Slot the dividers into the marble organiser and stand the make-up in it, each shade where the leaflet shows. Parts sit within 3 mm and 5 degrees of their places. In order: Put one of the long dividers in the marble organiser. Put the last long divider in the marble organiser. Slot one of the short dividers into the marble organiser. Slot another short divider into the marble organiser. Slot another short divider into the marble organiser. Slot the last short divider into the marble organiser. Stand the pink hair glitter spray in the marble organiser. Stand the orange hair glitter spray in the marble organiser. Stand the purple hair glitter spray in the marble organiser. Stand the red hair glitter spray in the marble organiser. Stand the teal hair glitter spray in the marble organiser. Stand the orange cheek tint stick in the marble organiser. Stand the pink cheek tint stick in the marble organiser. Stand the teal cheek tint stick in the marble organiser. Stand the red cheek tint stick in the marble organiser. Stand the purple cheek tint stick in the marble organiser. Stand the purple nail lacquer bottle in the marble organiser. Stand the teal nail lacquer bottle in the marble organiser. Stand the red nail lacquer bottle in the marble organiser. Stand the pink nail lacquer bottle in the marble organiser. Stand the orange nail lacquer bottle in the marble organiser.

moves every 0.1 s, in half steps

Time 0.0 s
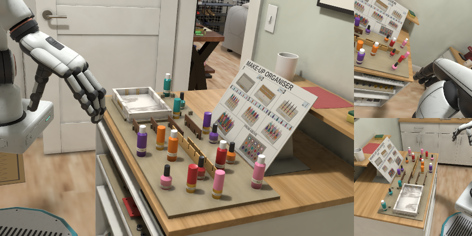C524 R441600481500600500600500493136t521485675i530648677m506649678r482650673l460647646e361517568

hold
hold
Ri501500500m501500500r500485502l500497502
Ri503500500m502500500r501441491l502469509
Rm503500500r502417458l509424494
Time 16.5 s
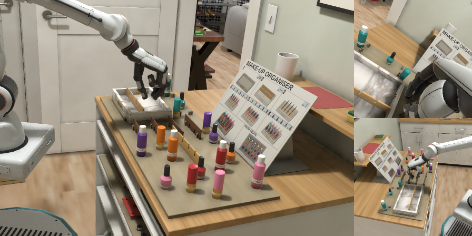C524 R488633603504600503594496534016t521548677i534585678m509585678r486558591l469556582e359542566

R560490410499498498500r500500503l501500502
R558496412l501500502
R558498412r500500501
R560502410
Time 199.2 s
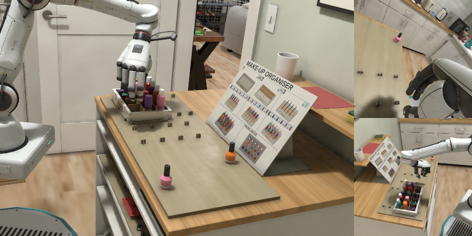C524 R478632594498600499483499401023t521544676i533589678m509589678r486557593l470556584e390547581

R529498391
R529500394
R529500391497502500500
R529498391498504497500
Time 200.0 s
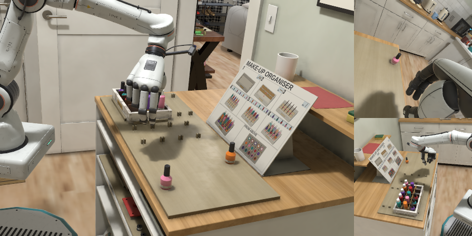C524 R492632548499600500479500402023t521544676i533589678m509589678r486557593l470556584e394548570

R529498394498502497500
R529498394498504497500
R529498394
R530500393499502498500
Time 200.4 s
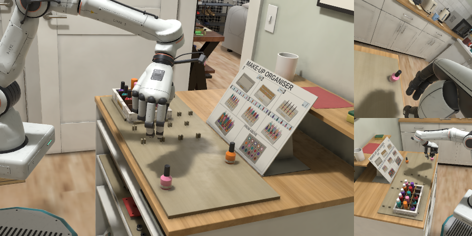C524 R498632527499600500477500403023t521544676i533589678m509589678r486557593l470556584e400550564

R530502393
R527512398498502497500
R524522413
R517532441
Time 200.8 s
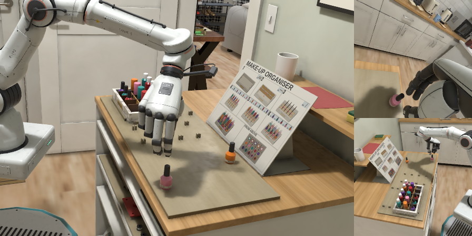C524 R504634505499600501476501403023t521544676i533589678m509589678r486557593l470556584e408555557

R508536468
R501524489
hold
R501498502499502498500
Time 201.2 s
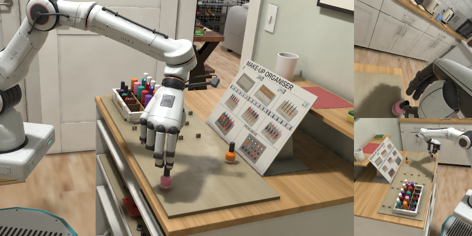C524 R506640499500600500476500403023t521544676i533589678m509589678r486557593l470556584e410557555

hold
hold
hold
hold
R496498501
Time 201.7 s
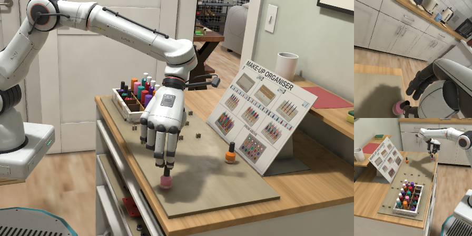C524 R507640499500600500475500403023t521544676i533589678m509589678r486557593l470556584e410557555

hold
R498498501
hold
hold
hold
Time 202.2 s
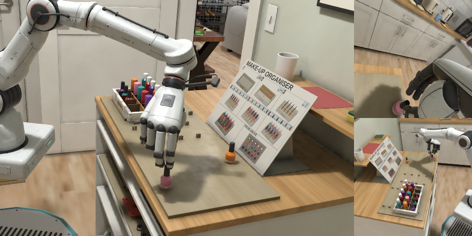C524 R506640499500600500475500403023t521544676i533589678m509589678r486557593l470556584e410557555

R497514500t500504500i500496500m500495500
R497530500
R498534501t500504500i500496500m500495500
R498526501t500504500i500496500m500495500
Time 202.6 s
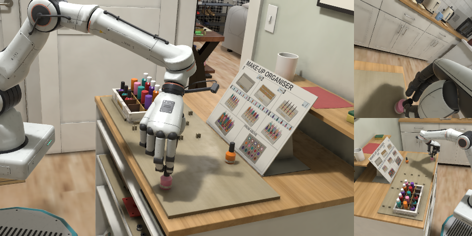C524 R506644499500600500475500403016t521548676i533585678m509584678r486557593l470556584e411558555

R498512501i500496500m500495500
R497504500t500504500i500496500m500495500
Rt500499500i500496500m500499499
Rt500501500i500501500m500499499
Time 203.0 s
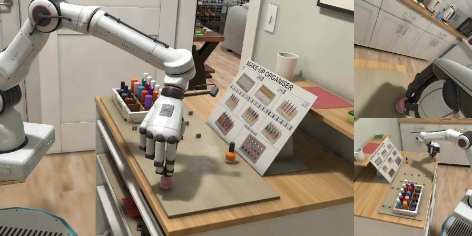C524 R506647499500600500475500403009t521550677i534580678m509579678r486557593l470556584e412558555

Rt501506499i500499500m500497499r500501499
R498494501t501510498i499498499m500495499r500500496l500500497
R496470505t501510497i499495498m500495498r500500496l501501496
R494442512t501510497i499494498m500494498r500500496
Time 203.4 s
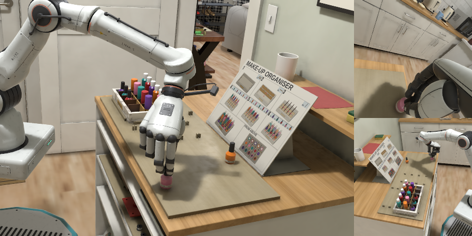C524 R506645499500600500475500403007t521552677i534581678m509579678r486557590l470556582e411557555

R489424534t501511496i499493498r500500496l501501496
R481426560m500494497r500501496
R474442584498502501500r500501496l500501497
R471462596r500501496l500501497
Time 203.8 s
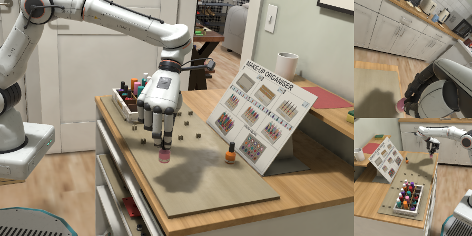C524 R503631509501600500475500403006t522552676i534580678m509578678r486557586l470557578e404553560

R470478602r500501496l500501497
R468486606501502502500
R468494609r499501497l500501497
R468498609502502503500
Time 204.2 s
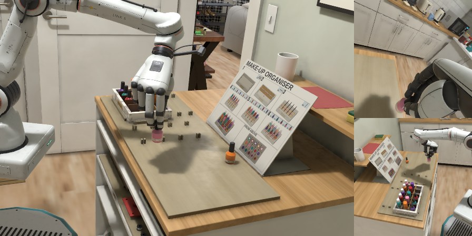C524 R496626534501600498474499403006t522552676i534580678m509578678r486558581l469559574e397549567

R467500607502502503500r499502498
R467500607501502502500
R468500606501502502500
R468500606
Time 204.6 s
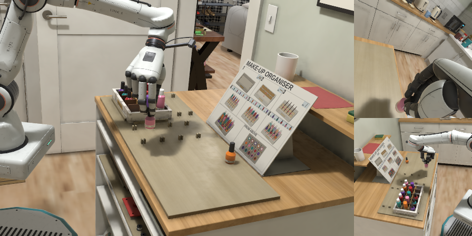C524 R489626558501600498472498404006t522552676i534580678m509578678r486560579l469559572e393547573

R467500607502502503500
R468500606
R470500605501502502500
R468500609
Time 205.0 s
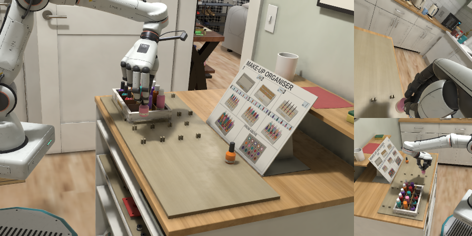C524 R482626581501600497471497404006t522552676i534580678m509578678r486560579l469559572e392548578

R467500607504502502500
R467502607504502502500
R470502605501502502500
R470500605501502502500
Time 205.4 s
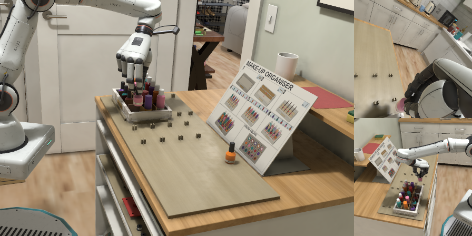C524 R475627605500600497470497405006t522552676i534580678m509578678r486560579l469559572e393550586

R470502602
R472506591
R481518563
R489528534503502500500
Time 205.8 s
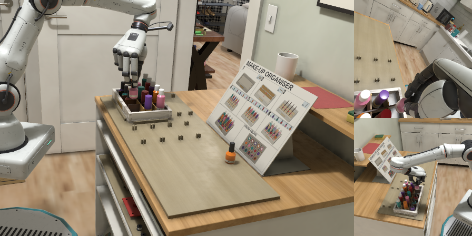C524 R470628623500600497469497405006t522552676i534580678m509578678r486560579l469559572e396553594

R494520512
R497506502
hold
Rt500508498i499496499m499496499r500501500
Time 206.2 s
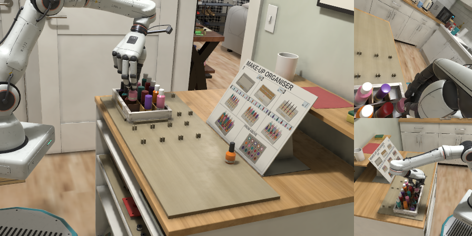C524 R469631626500600498468498405006t522552676i534580678m509578678r486560579l469559572e396553595

hold
hold
Ri499495498
R499498496
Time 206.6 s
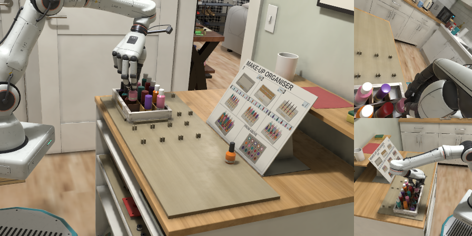C524 R469631626500600498468498405006t521551676i534580678m508578678r486561579l469559572e396553595

hold
hold
hold
R500508500498500504500
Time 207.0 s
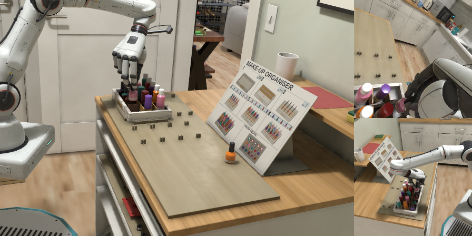C524 R469631625500600498468498405006t521551676i534580678m508578678r486561579l469559572e396553594

R501520502496500508500
R501534502498500507500
R499540498
R498536497
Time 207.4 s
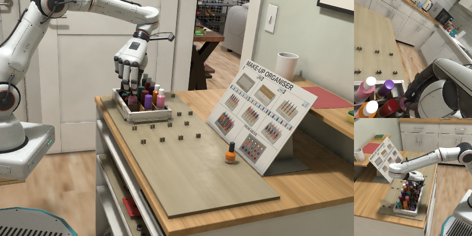C524 R469637626495600496468495405006t521551676i534580678m508578678r486561579l469559572e399556597

R498528497t501510497i499495498
R499518498t501511497i498494498m500495498
R499510498t501512497
R497504500t500510497i499495498m500496498
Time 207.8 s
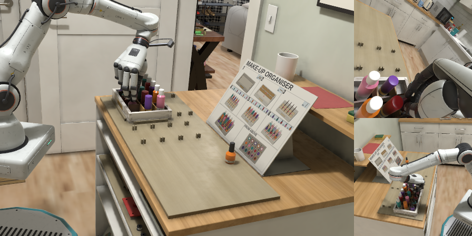C524 R469643626495600496468495405006t521552677i534580678m509578678r486561579l469559572e400556597

Rt500508498m500497498
hold
Ri499495499
Rt500506498i499497499m500497499
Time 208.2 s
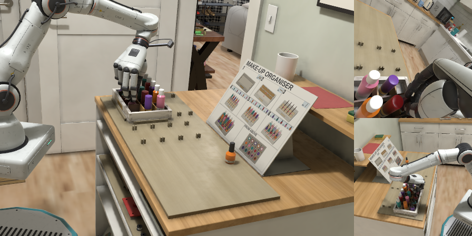C524 R469644626496600496468495405006t521552677i534580678m509578678r486561579l469559572e400556597

Rt500502500i500499500m500499500
R499500498t500499500i500501500m500501500
Rt500499500m500501500
Rt500498500i500502500m500502500
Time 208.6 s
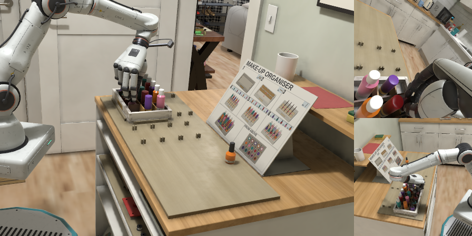C524 R469644626496600496468495405009t521550677i534582678m509580678r486561579l469559572e400556597

R498498497t500498500i500502500m500503500
R498492497t500495500i500506500m500508500r500499502l500499502
R499468498t500495500i500506500m500508500r500496504
R502444496r500498508l501497507
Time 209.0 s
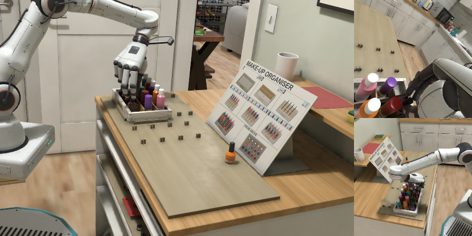C524 R469639626496600496468495405022t521545677i534588678m509588678r486558583l469558574e400556597

R515430483500496500500i499501500r500499506l501499505
R533434467500490500500t501500500i499500500r500500504l501499503
R552458447500486500500r500500503l500500502
R568486431500484500500m500500499r500500503l500500502
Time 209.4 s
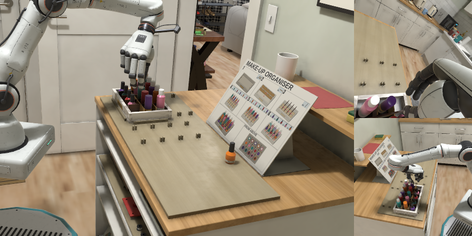C524 R478628617496600497476496403023t521544677i533588678m509589678r486557589l469556580e399555594

R576500425500484500500r500500503l501500502
R575500424502484499500r500500503l501500502
R575498424500482497500r500500503l501500502
R575498424500480497500l500500502
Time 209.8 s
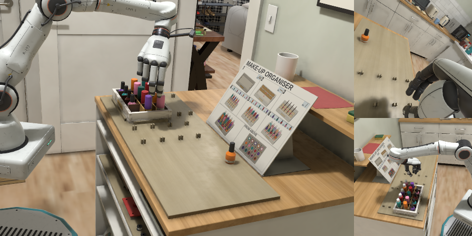C524 R496628601496600497489497401023t521544677i533588678m509589678r486557593l470556583e405556589

R577500423501478494500l500500502
R575498424501480494500l500499502
R575498424502480496500
R577498423500478497500
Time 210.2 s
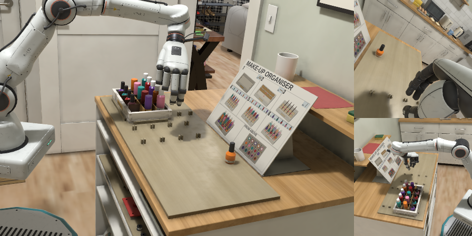C524 R511628587496600498503498400023t521544677i533588678m509589678r486557594l469555585e410558585

R575498424501478494500l501500500
R575498424501480494500
R577498423501480494500
R576500425501480494500
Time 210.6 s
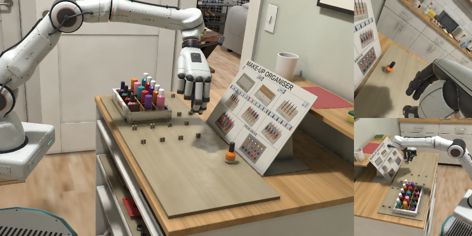C524 R530628569498600499520499402023t521544677i533588678m509589678r486557594l470555585e418562580

R577498423501480494500
R577500423502480496500
R575504424502482496500
R576512425501482494500
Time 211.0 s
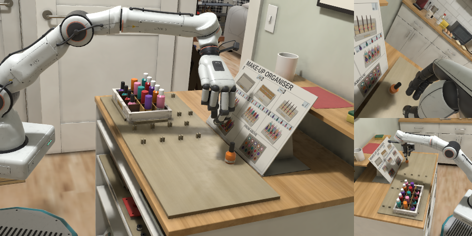C524 R547629553498600500534501406023t521544677i533588678m509589678r486557594l470555585e428571573

R568526434501484494500
R559540442499486496500
R538546460499490496500
R516542482501494494500
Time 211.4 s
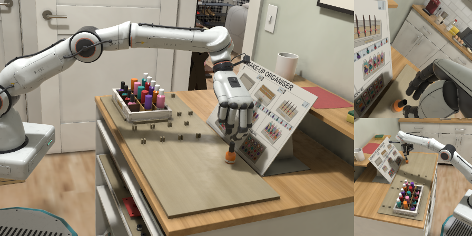C524 R557638543498600500543501410023t521544677i533588678m509589678r486557594l470555585e436582568

R505522494501496494500
hold
hold
hold
